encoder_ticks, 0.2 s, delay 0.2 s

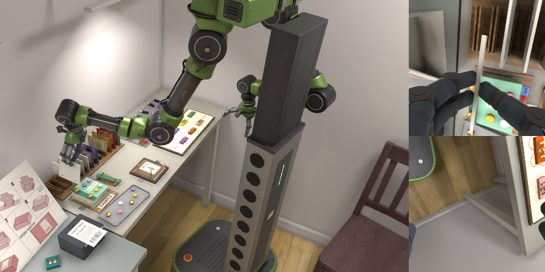R joints 0 -48 132 0 -100 0, 190 -221 129, 41 0 -91, 91 0 41, 126, tips 0 -75 146, 12 74 147, -12 74 147. L joints 35 16 84 21 -104 71, 493 512 158, -1 35 -94, 22 -91 -34, 0, tips 0 9 145, 12 -7 147, -12 -8 146. Torso joints 773. Base. Camera -586 1140 1179, 47 -66 -59, -78 -62 8
2046,1502,3548,2047,912,2050,126,0,-75,146,12,74,147,-12,74,147,2444,2234,3007,2281,864,2855,0,0,9,145,12,-7,147,-12,-8,146,773,0,0,2048

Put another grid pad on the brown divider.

2047,1503,3548,2047,912,2049,126,0,-75,146,12,74,147,-12,74,147,2257,2046,3201,2042,929,2986,0,0,0,141,12,0,143,-12,-2,143,773,0,0,2048
